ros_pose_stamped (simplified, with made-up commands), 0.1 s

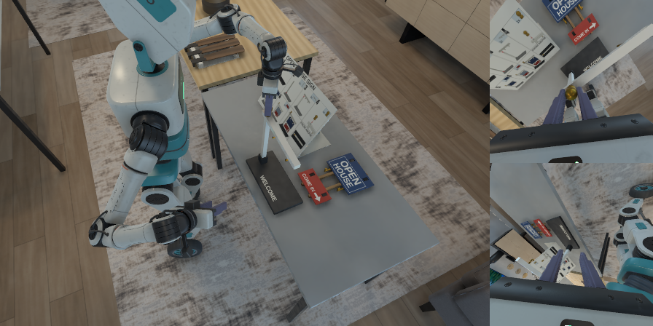R 230 -388 293, 45 54 -71, -89 33 -31, 42. L 449 -54 370, -1 2 -100, -24 -97 -2, 29. Base. Camera 275 -830 1190, 6 55 -83, 99 -11 0
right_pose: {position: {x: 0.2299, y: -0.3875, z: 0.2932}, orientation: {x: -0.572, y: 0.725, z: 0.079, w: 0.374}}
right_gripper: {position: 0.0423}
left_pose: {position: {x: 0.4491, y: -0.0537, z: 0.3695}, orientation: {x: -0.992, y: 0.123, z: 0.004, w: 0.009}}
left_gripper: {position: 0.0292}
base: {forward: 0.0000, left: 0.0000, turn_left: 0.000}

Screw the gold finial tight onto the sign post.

right_pose: {position: {x: 0.2299, y: -0.3878, z: 0.2930}, orientation: {x: -0.572, y: 0.725, z: 0.079, w: 0.375}}
left_pose: {position: {x: 0.4482, y: -0.0549, z: 0.3695}, orientation: {x: -0.968, y: 0.251, z: 0.003, w: 0.009}}
left_gripper: {position: 0.0000}
